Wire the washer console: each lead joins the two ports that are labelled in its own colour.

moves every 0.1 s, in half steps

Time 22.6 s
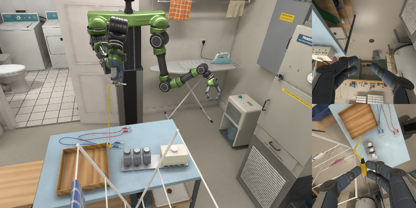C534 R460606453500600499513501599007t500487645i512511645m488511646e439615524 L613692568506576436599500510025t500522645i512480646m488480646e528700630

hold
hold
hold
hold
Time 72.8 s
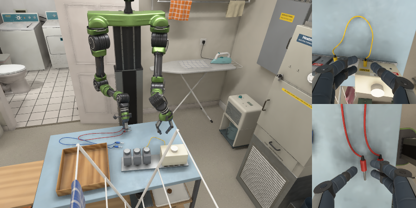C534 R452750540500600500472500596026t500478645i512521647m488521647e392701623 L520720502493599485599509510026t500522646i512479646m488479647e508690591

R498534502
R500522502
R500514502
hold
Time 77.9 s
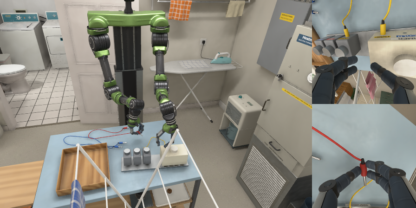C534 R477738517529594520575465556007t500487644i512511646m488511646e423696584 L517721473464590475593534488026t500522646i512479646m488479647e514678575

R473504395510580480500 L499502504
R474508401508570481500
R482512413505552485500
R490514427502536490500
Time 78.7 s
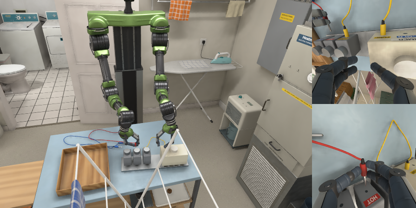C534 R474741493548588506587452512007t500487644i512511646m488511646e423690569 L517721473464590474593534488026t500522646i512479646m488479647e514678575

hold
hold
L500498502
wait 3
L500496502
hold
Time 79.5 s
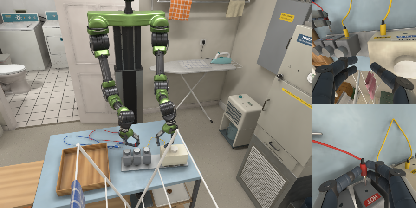C534 R474742493548588506587452513007t500487644i512511646m488511646e423690569 L517721473464590474593534488026t500522646i512479646m488479647e514678575

hold
hold
R501500496 L500500502
R504502489500498500500 L500502502
R505502483 L501504504
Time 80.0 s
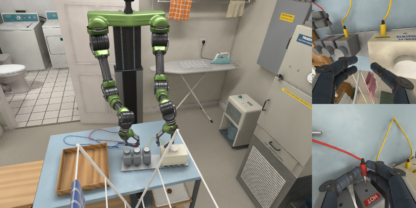C534 R474742492548588506587452513007t500487644i512511646m488511646e424690569 L517721473464590474593534488026t500522646i512479646m488479647e514678575

R506502479498498500500 L501506504
R506500481 L501506504
R503500482 L502506502
R503498484 L501504504
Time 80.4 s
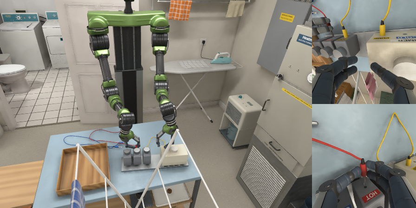C534 R475742488548588506587452514007t500487644i512511646m488511646e425688566 L517722474464590475593534488026t500522646i512479646m488479647e514679576

R501498484 L501504504
R501498486 L501504504
R501498486 L502506502
R501496484t500516493m500484493 L502506502
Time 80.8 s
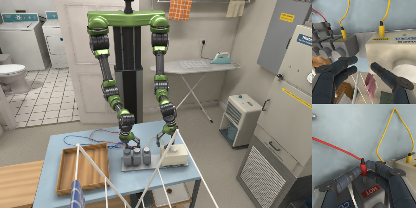C534 R475742486548588506587452514007t500487644i512511646m488511646e426686563 L518723474464590475593534488026t500522646i512479646m488479647e514679576

R501498484 L500506502
R502498488 L500506502
R502498488
L502504502
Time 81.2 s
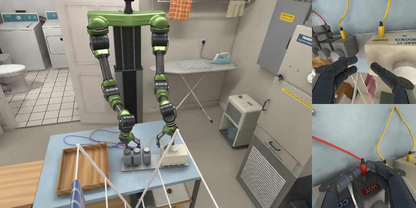C534 R476742484548588506587452514007t500487644i512511646m488511646e426685561 L518724474464590474593534488026t500522646i512479646m488479647e514679576

hold
hold
hold
hold
R500498502
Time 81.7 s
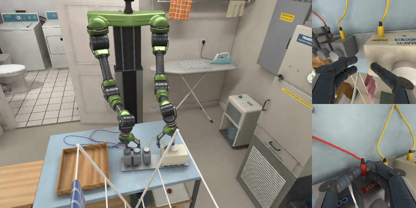C534 R476742483548588506587452514007t500487644i512511646m488511646e426684561 L518725474464590474593534488026t500522646i512479646m488479647e514679576

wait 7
Rm500485493
R500498500t500508497i500493497m500493497 L499504504
Rt500499500i500501500m500501500 L499508504
R498498498t500498500i500502500m500502500 L499516506
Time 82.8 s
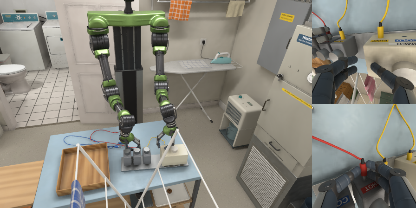C534 R476742483548588506587452514009t500486645i512512646m488512646e426685561 L518725474464590475593534488026t500522646i512479646m488479647e514679576

R498498500t500497500i500503500m500503500 L499520506
R499500506496504499500t500497500i500503500m500503500 L499526508
R499502514492506499500 L496532509
R498502520488508498500t500499500i500503500m500503500 L494534511t500504501
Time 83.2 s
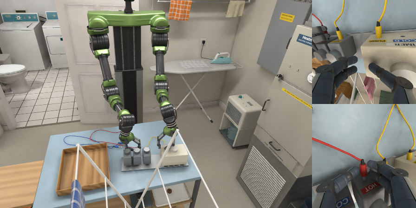C534 R476742484548588503587452513015t500482645i512515646m488515646e426685562 L519727474465590473593533488022t500518644i512479646m488479647e514680577

R498502520488510498500t500499500i500503500m500503500 L491534513t500506502
L491534513t500508503
R499500508 Lt500509504
Rt500499500m500501500 Lt500511505
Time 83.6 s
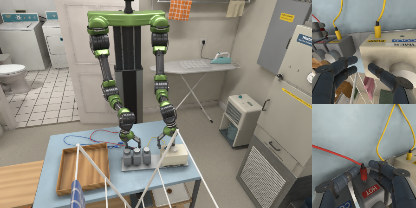C534 R476743486549587497587452512019t500481645i512518646m488518646e425689567 L519727474465589472594533488020t500516643i512479646m488479647e514680577

Rt500503500i500497500m500496500 Lt500512505
Ri500496500 Lt500513505
Lt500515506
Rt500504500i500496500m500496500 Lt500516506
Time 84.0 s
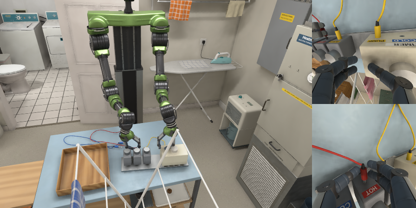C534 R476743486549587497587452512013t500484645i512514646m488514646e424689567 L519727474465590472594532488021t500517643i512479646m488479647e514680577

Ri500496500m500496500 Lt500517506
Rt500499500i500496500m500496500 Lt500518506
Ri500496500m500501500 Lt500518506
Ri500496500m500501500 Lt500519506
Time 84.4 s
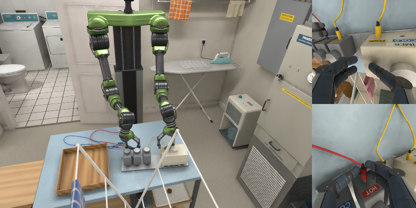C534 R475742486549587497587452512011t500484645i512511646m488513647e424689567 L519727474465590472594532488022t500518644i512479646m488479647e514680577

Ri500496500 Lt500520505
Ri500496500 Lt500521505
Ri500495500 Lt500522505
Rt500512495i500491496m500489496
Rt500526487i500481489m500479490 Lt500523505
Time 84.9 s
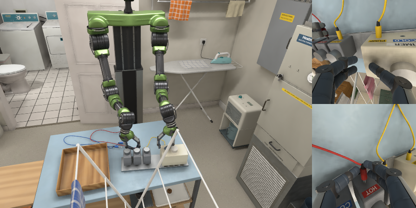C534 R475742486549587497587452512009t500484645i512507647m488512646e424689567 L519726474465590472594532487022t500518645i512479646m488479647e514680577

Rt500534479i500473483m500472485 Lt500524504
Ri500474484
Rt500531481 Lt500525504
Lt500525504
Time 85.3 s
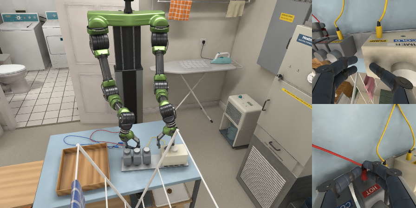C534 R475742486549587497587452512004t500488643i512507646m488511646e424689567 L518726474465590472594532487023t500519645i512479646m488479647e514680577

Lt500525504
Lt500525504
Lt500526504
hold
R501502496 Lt500527504
R501502494
R501500492
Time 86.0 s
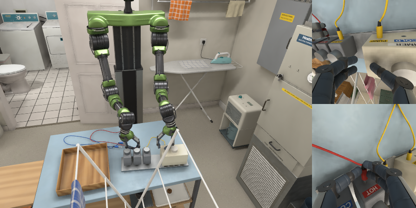C534 R475743486549587497587452512004t500488643i512507646m488511646e425689566 L518726474465590472594532487025t500521645i512479646m488479647e514680577

R502500490 Lt500527504
R502500488
R503500486
R503500484 Lt500527504
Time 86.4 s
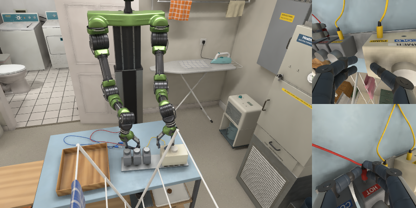C534 R475743486549587497587452512004t500488643i512507646m488511646e425688566 L518726474465590472594532487025t500521645i512479646m488479647e514680577

R503500482
R503500482
R504500480
R504500478
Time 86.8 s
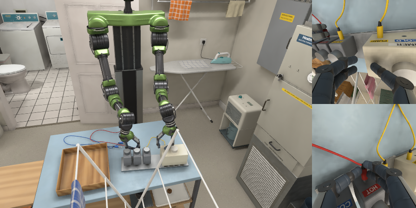C534 R475743485549587498587452512004t500488643i512507646m488511646e425688565 L518726474465589472594532487026t500522645i512479646m488479647e514680577

R504500476 Lt500527503
R504500476
R505500474
R504500478
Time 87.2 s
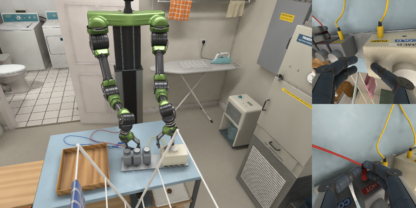C534 R476743484549587498587452512004t500488643i512507646m488511646e426687564 L518726474465589472594532487026t500522645i512479646m488479647e514680577

R504500480
R504500480
hold
hold
hold
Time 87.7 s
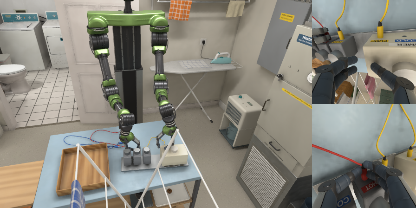C534 R476742483549587498587452512004t500488643i512507646m488511646e426686563 L518726474465589472594532487026t500522645i512479646m488479647e514680577

R503500484
hold
R501500492
R500500498 L500540510t500526504
R500500500 L500534508
R500500502498500502500t500529482m500474486 L500526508
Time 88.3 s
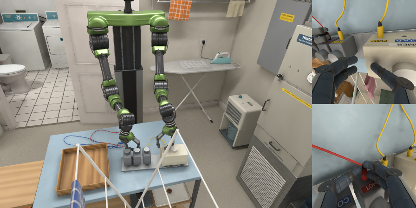C534 R476742483549587497587452512004t500488643i512507646m488511646e426687563 L518726474465590472594532487026t500522645i512479646m488479647e514680577

Rt500521489i500483490m500482491 L500512508
Rt500504498i500500497m500497497 L501494506
Rt500492502i500512500m500509500 L503478505t500524503
Rt500489503i500514501m500510501 L507466503
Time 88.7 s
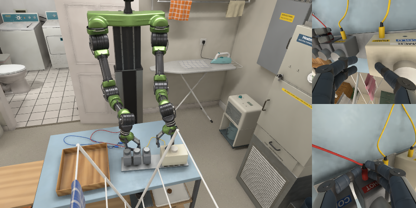C534 R476743483548587497587452512011t500485643i512513645m488515645e425687564 L517724474464590474593534488040t500536649i512479646m488479647e514680577

Rt500488503i500514501m500510501 L506464501t500515500
Rt500494502i500507501m500505501 L502468500t500498499
R497494506t500499500i500502500m500501500 L500478502t500484498
R492488509t500501500i500499500 L497488504t500479497
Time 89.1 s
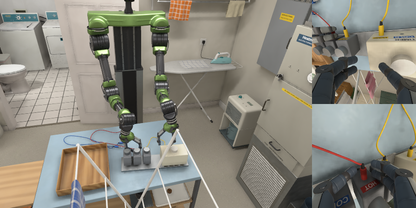C534 R476742483548587496587452512028t500477646i512522647m488522647e425687565 L518719474464590474593534488040t500536648i512479646m488479647e514679576

R487480516 Lt500483497
R483470525 Lt500490498
R474458540498500500500
R464448550496500499500
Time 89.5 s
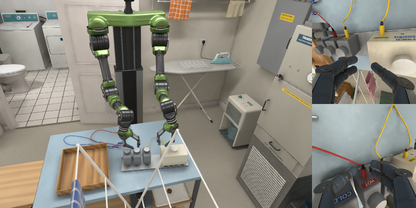C534 R473737487548587496587452513026t500478645i512521647m488521646e423690568 L518719474464590475593534488027t500523646i512479646m488479647e514679576

R449440555490498498500
R433434554486496497500
R416428547480496496500
R405424539479494494500
